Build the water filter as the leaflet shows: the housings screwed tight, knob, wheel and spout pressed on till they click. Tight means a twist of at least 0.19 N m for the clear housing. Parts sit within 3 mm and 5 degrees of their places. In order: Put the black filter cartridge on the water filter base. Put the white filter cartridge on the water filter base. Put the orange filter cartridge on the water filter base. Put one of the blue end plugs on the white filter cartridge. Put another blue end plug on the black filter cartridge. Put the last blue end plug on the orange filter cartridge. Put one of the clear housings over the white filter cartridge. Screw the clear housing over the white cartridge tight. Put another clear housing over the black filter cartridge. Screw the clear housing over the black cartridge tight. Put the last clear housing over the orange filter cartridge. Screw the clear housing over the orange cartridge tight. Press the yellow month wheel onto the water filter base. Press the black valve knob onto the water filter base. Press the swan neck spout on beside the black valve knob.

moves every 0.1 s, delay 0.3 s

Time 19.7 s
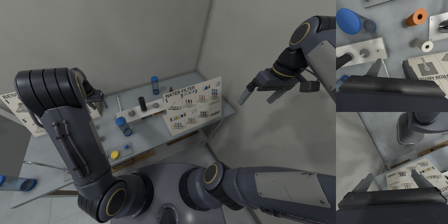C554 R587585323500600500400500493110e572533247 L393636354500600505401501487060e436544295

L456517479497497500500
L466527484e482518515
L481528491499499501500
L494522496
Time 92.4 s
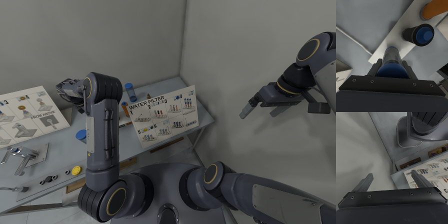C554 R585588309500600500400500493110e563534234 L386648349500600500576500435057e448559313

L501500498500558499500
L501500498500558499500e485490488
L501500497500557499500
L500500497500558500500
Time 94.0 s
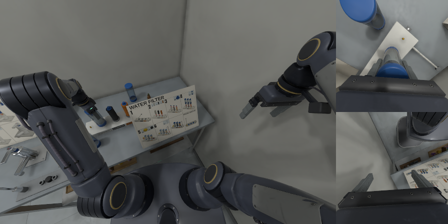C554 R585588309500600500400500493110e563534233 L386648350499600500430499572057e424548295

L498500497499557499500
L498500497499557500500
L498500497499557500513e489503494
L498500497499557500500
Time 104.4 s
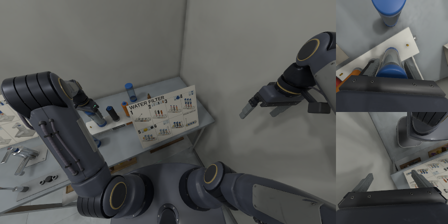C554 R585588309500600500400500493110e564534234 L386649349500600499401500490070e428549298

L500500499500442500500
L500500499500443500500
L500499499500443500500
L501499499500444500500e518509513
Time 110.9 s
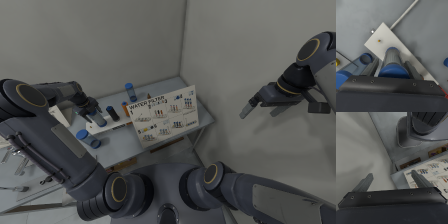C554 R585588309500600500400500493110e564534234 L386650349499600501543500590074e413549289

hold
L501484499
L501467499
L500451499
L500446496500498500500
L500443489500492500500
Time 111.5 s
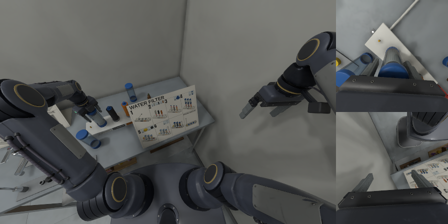C554 R585588309500600500400500493110e564534234 L386644349499600501543499590074e414547286

L499449479499483500503
L498467463499470499500
L497489450500460499505
L496508445500456500500
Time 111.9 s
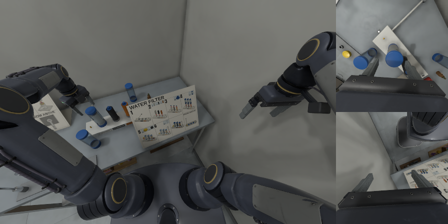C554 R585588309500600500400500493110e564534234 L385620344499600501528500596074e417541276

L496519445500456500500
L497531453499462499500
L498536465499471499500
L499534480499483500500
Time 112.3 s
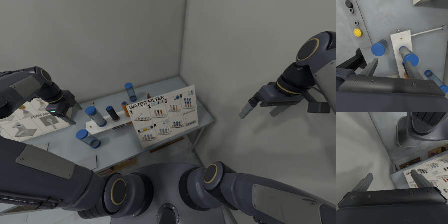C554 R585588309500600500400500493110e564534234 L384623325499600501475499597079e419536260

L500526492
L500515499
L500508500
hold
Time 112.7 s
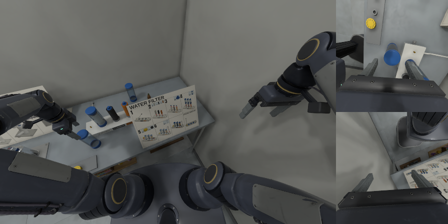C554 R585588309500600500400500493110e564534234 L383637315500600500449500586079e418536259

L500501499
hold
hold
hold
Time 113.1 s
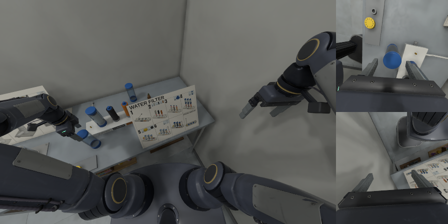C554 R585588309500600500400500493110e564534234 L383639316500600500450500586079e418536260

L501513500
L501527500
L501539499e496507527
L500540499e495509529
L501534499
L500521499501500500473
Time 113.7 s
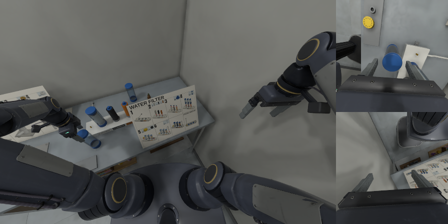C554 R585588309500600500400500493110e564534234 L383646316500600500450500586079e417538267

L501510499
L500503499
L501500500500500500500
hold
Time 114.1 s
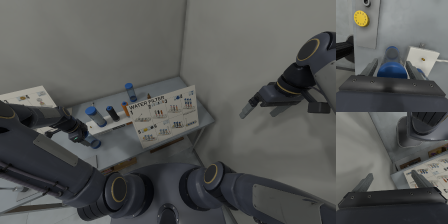C554 R585588309500600500400500493110e564534234 L383658316500600500450500586079e415541274

hold
hold
hold
L501486499500499500495
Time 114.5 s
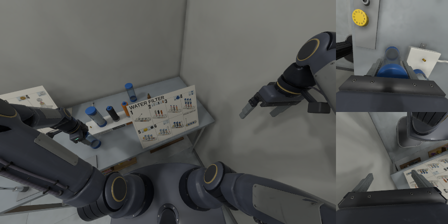C554 R585588309500600500400500493110e564534234 L383659316500600500450500586057e415541274

L503472501
L509460506500495500500
L518455511500491500500
L526456516500486500500
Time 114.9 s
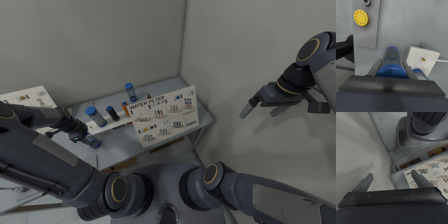C554 R585588309500600500400500493110e564534234 L384654316500600500449500586057e416539270

L531460521500483500500
L532464524500481500500
L531463527500480500500
L527463529500480500500
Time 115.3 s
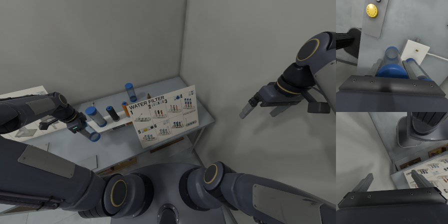C554 R585588309500600500400500493110e564534234 L395635324500600500432500574057e420536262

L522463532500480500500
L516463536500480500500
L511463538500480500500
L506465539501481500500
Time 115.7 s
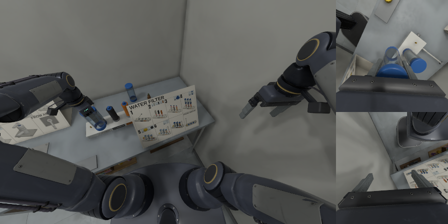C554 R585588309500600500400500493110e564534234 L405620336500600500414500551057e422535263

L503467540501481500500
L502480537501483500500
L501494532500486500500
L500507519500492500500
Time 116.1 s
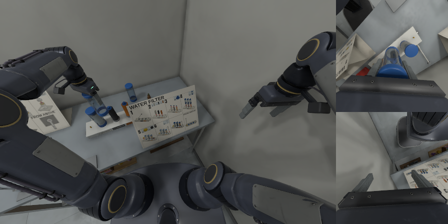C554 R585588309500600500400500493110e564534234 L407607350500600500405500530057e426537275

L499513506
L500511498501499500500e503500501
L500506498
L501502499
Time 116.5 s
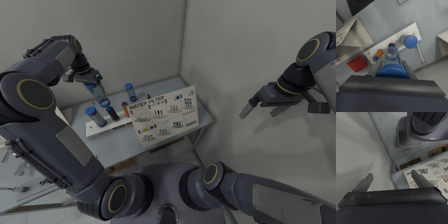C554 R585588309500600500400500493110e564534234 L407609359500600499401500517057e428540284

hold
hold
hold
hold
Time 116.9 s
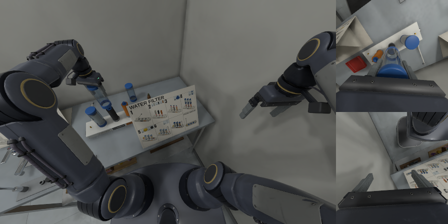C554 R585588309500600500400500493110e564534234 L408611359500600500401500517057e429540285

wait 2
L501508500
L502518500
L502524500
L500525500
L500532499
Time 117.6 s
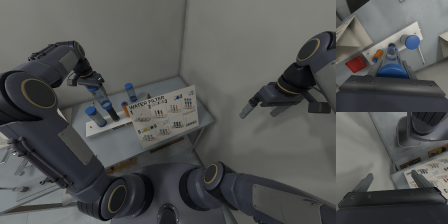C554 R585588309500600500400500493110e564534234 L408614360500600500401500517057e429541285

L500539499
L500543499
L500544499
L501538498
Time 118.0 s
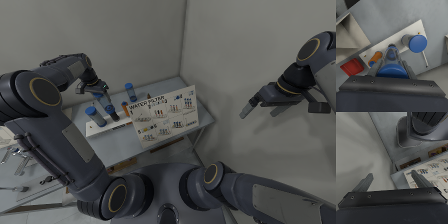C554 R585588309500600500400500493110e564534234 L408627360500600500401500517057e428542289

L500530498
L500519499
L500511499
L500506499
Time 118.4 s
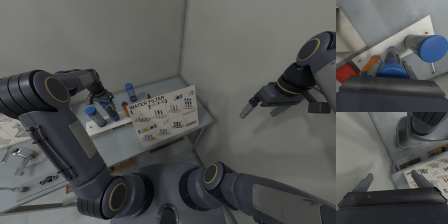C554 R585588309500600500400500493110e564534234 L408644360500600500401500517057e428546294

L500505499
hold
hold
hold
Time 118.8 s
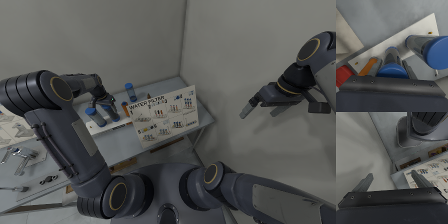C554 R585588309500600500400500493110e564534234 L408648360500600500401500516057e427547296

L500500499500523500500
L500500499500546500500
L499500499500558500500
L499500499499558500500
L499500499499558500500e489503498
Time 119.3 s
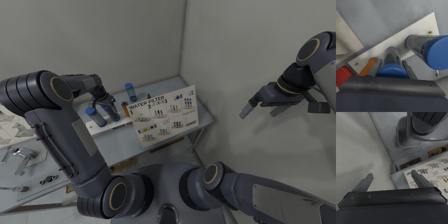C554 R585588309500600500400500493110e564534234 L408648360500600500410500544057e425548295

L500500499499558500500
L500500499499558500500
L500500499499559500500
L500500499499559500500
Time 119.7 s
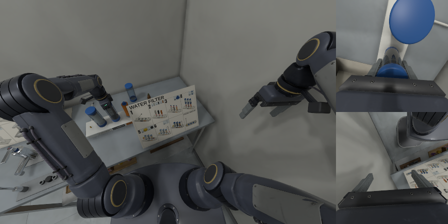C554 R585588309500600500400500493110e564534234 L408648360499600500471500596057e420548294

L500500499499558500513
L499500499499558500500
L499500499499554500500
L500500499499536500500
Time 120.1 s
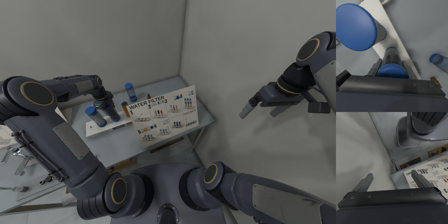C554 R585588309500600500400500493110e564534234 L408648360500600501550500587057e414550292

hold
L501499498500503500500
L500499498500497500500
L500499499500478500500
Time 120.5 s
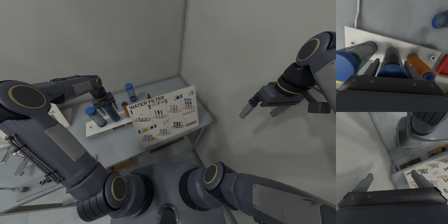C554 R585588309500600500400500493110e564534234 L408648360500600500586500551070e411551291

L500499499500456500500
L501500499500444500500
L500499499500443500500e515495505
L500499499500442501500
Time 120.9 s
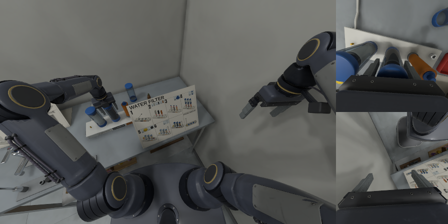C554 R585588309500600500400500493110e564534234 L408648359500600500568500574070e413551291

L500499499500444501500
L501500499500444500500
L500500499500442500500
L500499499500443500500
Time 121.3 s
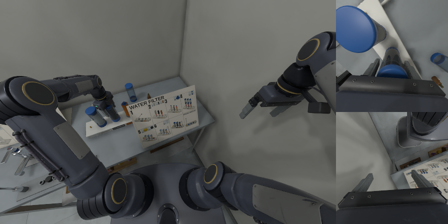C554 R585588309500600500400500493110e564534234 L408648359500600500504501600070e418549293

L500499499500443500500
L500499499501444500500
L500499499500443501500
L500499499500442500500
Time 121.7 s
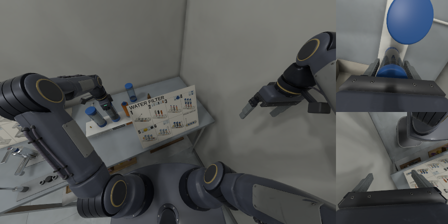C554 R585588309500600500400500493110e564534234 L408648359500600499430501572070e423548295

L501499499500443500500
L500500499500444500500e518500507
L500500499500443500500
L500499499500442500500
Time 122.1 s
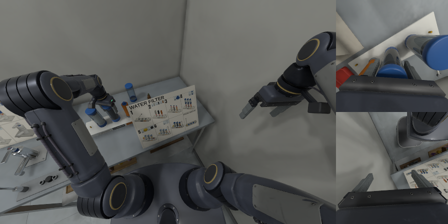C554 R585588309500600500400500493110e563534234 L407648359500600500400500499070e429547297

L500499499500442500500
L500499499500443500500
L500500499500443501500
L500500499500443501500
